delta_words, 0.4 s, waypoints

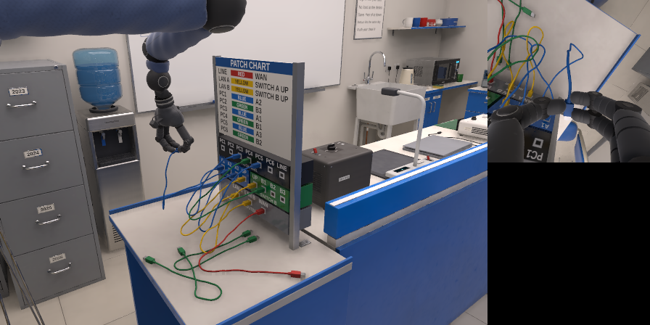R -243 398 1232, 12 97 20, -83 -1 56, 7, tips 0 -16 158, 15 11 160, -15 15 161. Base. Camera 1464, -1 34 94, 100 2 0

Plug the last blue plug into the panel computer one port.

R right 60 down 10 away 40 tipaway 5 cw 21 tipleft 2 close 7t500518489i500486492m500483491 B500500500
